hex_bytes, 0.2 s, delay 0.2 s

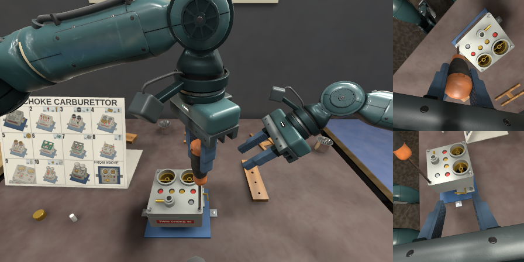R 117 300 299, -72 70 0, 0 -1 100, 43. L 6 225 220, 0 100 -1, -53 1 85, 31. Base. Head 0 37. Camera 519, 0 60 80, 100 0 0

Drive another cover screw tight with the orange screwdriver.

8008008008008008009B78007F6804805809253FFF800800800800800
